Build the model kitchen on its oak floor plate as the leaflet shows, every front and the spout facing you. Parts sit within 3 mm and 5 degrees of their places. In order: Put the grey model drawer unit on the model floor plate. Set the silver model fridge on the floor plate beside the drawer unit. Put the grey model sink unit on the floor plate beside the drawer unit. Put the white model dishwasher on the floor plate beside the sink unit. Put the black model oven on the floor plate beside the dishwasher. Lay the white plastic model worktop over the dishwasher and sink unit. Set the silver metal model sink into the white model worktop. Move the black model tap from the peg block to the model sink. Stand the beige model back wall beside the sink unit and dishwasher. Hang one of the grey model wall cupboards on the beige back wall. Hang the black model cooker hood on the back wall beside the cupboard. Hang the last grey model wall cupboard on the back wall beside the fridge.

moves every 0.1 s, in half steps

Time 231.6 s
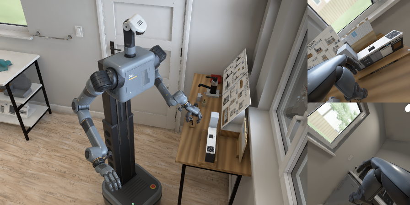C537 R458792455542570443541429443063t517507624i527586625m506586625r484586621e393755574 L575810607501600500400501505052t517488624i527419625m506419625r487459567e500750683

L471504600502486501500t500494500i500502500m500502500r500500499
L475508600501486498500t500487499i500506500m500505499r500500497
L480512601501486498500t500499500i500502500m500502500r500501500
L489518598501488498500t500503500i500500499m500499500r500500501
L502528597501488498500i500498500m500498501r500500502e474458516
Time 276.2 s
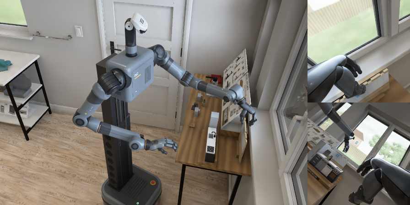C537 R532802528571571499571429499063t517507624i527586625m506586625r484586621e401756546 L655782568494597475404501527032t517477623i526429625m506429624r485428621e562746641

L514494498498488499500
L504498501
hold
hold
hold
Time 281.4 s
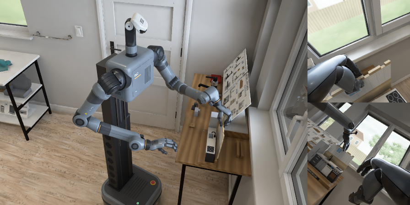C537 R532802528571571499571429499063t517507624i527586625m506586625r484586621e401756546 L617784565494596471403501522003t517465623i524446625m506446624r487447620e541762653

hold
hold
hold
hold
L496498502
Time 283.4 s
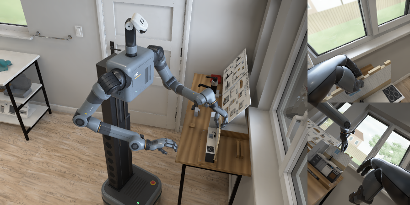C537 R532802528571571499571429499063t517507624i527586625m506586625r484586621e401756546 L613789567495595468404504526003t517465623i524446625m506446624r487447620e535764657

L497508500
L500508500
L500510500
L500510500
L500508500
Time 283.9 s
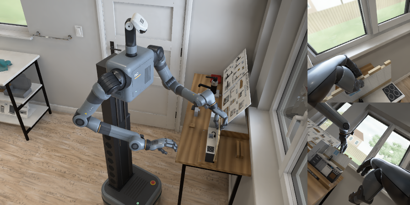C537 R532802528571571499571429499063t517507624i527586625m506586625r484586621e401756546 L613792567495595468404504526003t517465623i524446625m506446624r487447620e534764657

L500506500
L500508500
L500510500
L499510502
L499508502
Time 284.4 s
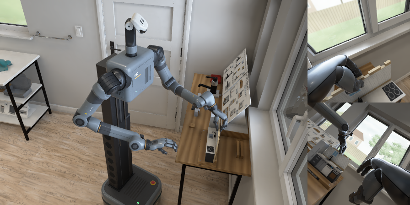C537 R532802528571571499571429499063t517507624i527586625m506586625r484586621e401756546 L613795567495595468404504526003t517465623i524446625m506446624r487447620e534764657

L500506503
L501502506501500498500
L501500506
L500502500503500500500e507496505
L498504496503500500500
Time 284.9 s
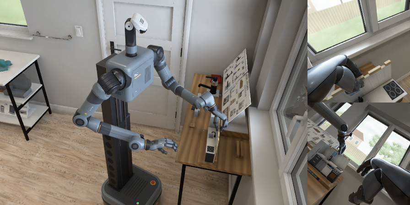C537 R532802528571571499571429499063t517507624i527586625m506586625r484586621e401756546 L613796567496595469404504526003t517465623i524446625m506446624r487447620e534764657

L499502494503500500500
L497502493503500500500
L497504493506500499500
L497506493
L496510495
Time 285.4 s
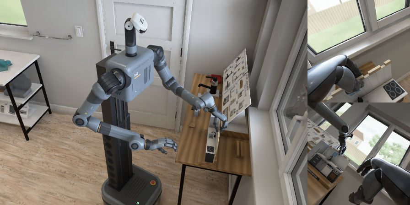C537 R532802529571570499570429499063t517507624i527586625m506586625r484586621e401756546 L613796566497596472404505526002t517465623i524446625m506446624r487447620e535764656

L498514496
L501500498500500500500
L499498494
hold
hold
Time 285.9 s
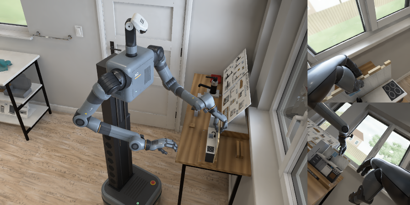C537 R532802528571571499571429498063t517507624i527586625m506586625r484586621e401756546 L613797565497596472404505526003t517465623i524446625m506446624r487447620e535764655

hold
L499496504
hold
L499502502
L498506499
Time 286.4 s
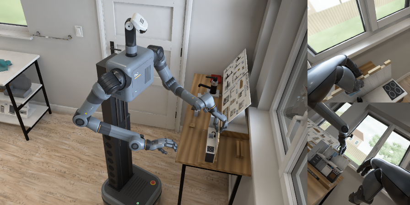C537 R532802528571571499571429499063t517507624i527586625m506586625r484586621e401756546 L613797566497596472404505526003t517465623i524446625m506446624r487447620e535764656

R500500500 L498508499
L499508502
L499504502
hold
L500500500i499515493r500502500
hold
L498502499500502500500t502480493i499514494
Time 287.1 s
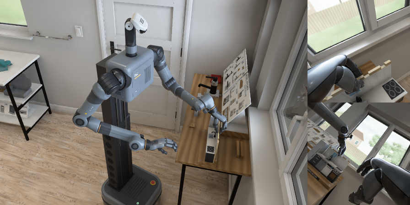C537 R532802528571571499571429499063t517507624i527586625m506586625r484586621e401756546 L613798566497596472404505526003t517465623i524446625m506446624r487447621e534764656

Lt501491497i500506498m500502499r500501499
Lt500501500i500499500m500499500r500500499
Li500499500r500498500
Lt500501500i500498500m500498500r500498500
Lt500502500i500498500m500497500r500497500
Lt500504500i500496500m500496500r500496500
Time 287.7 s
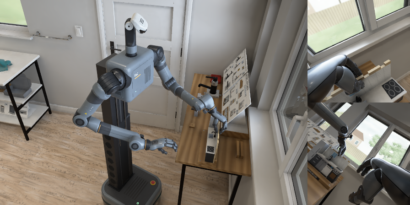C537 R532802528571571499571429499063t517507624i527586625m506586625r484586621e401756546 L613799566497596472404505527007t517467623i524444625m506444624r487445621e534764656

Lt500508500i501490500m500490500r499491500
Lt500505500r499491500
Lt500502500r499493500
Lt500499500i500498500
L497480500
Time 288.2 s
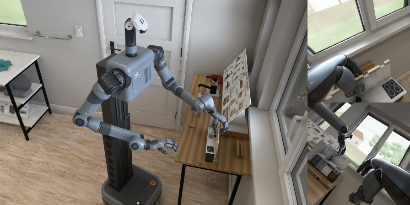C537 R532802528571571499571429499063t517507624i527586625m506586625r484586621e401756546 L613799566497596472404505527023t517474623i525434625m506434624r486435620e534764656

L490454503
L485436511504500501500
L482432522507500500500
L487450518506500499500
hold
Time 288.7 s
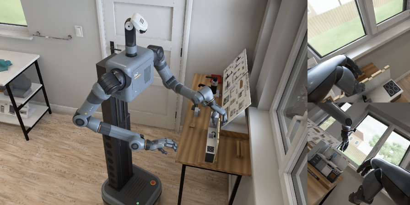C537 R532802528571571499570429499063t517507624i527586625m506586625r484586621e401756546 L610785569497597475404505527022t517473623i525434625m506434624r486434621e535763658

L500496503
hold
L500500500
hold
hold
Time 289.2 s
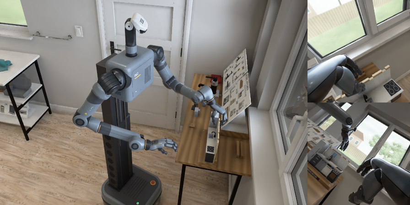C537 R532802528571571499571429499063t517507624i527586625m506586625r484586621e401756546 L609784569497597475404504527022t517473623i525434625m506434624r486434621e536763658

Lt500506501i501492501m500496501r500502499
Lt499519502i502481502m500485502r501514490
Lt500531500i503468500m500472502r502526471
Lt500533497i503470497m500468500r501524459
Lt501523497i502482497m500474498r500511462
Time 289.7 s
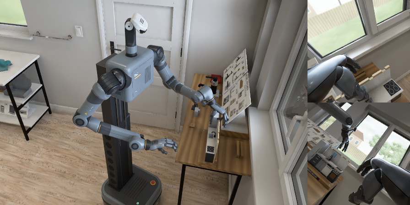C537 R532802528571571499571429499063t517507624i527586625m506586625r484586621e401756546 L609784569497597475404504527068t517495625i528408627m506413627r487456601e536763658

Li501491498r500502477
Lt500504499
Lr500499495
L500496507501500498500t500497501i499508501m500504500
L495486528507498497500t500492502i499511501m500510500
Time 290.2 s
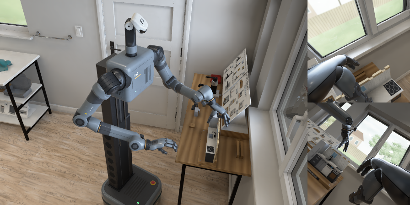C537 R532802528571571499571429499063t517507624i527586625m506586625r484586621e401756546 L609784569497597475404504527096t517512622i529395624m506394625r487461568e535763659

L492476553512498496500t500486501i499511500m500512500
L487472577515498496500t500485501i499511500m500512500
L484478592520498497500t500489500i500505500m500512500
L484488599522498496500t500496500i499506500m500505500
L484496602523498495500t500495500i500505500m500505500e474476567
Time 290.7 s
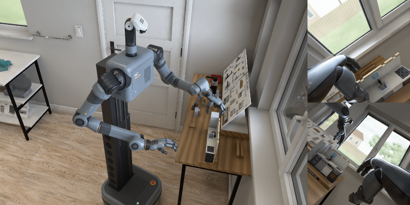C537 R532802529571570499570429499063t517507624i527586625m506586625r484586621e401756546 L606778591502600491403504526066t517495624i527411625m506412625r487460567e531760671

L483500600523498495500t500497500i500502500m500501500r500500499e470472570
L484500599522498496500t500501500i500501500
L483502600522498496500t499500500i500501500m500501500
L483502600522500496500t500491500i500506500m500505500r500499499
L483500600523500495500t500498500i500501500m500502500r500499500
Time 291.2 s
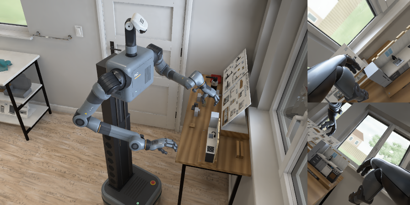C537 R532802528571571499571429499063t517507624i527586625m506586625r484586621e401756546 L602778619507599511403504525060t517491624i527416625m506415625r487460566e521752689

L484502599522498496500i500499500r500500501
L484506599522498496500
L485512597523498495500i500499500
L484526594522498496500
L486542588520498497500
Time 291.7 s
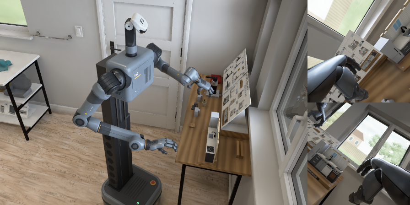C537 R532802528571571499571429499063t517507624i527586625m506586625r484586621e401756546 L599780644511595529403503525059t517491624i527415625m506416625r487460567e506742701

L489562578518498496500e453474518
L490578566517498497500
L491590550512500496500
L494596540510500497500
L495598531507500497500
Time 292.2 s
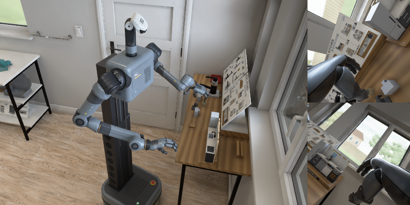C537 R532802529571571499571429499063t517507624i527586625m506586625r484586621e401756546 L596799662513590542403503524059t517491624i527415625m506416625r487460567e496741701

L495594524506500499500
L497578515e500520483
L499554509
L500528503
hold
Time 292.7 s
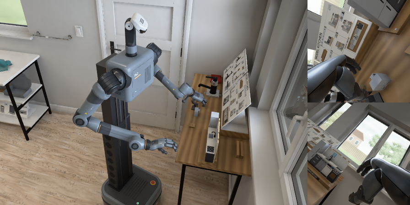C537 R532802528571571499571429499063t517507624i527586625m506586625r484586621e401756546 L595819667513588546403502524059t517491624i527415625m506416625r487460567e495746697

L498500499
hold
hold
hold
L500528500
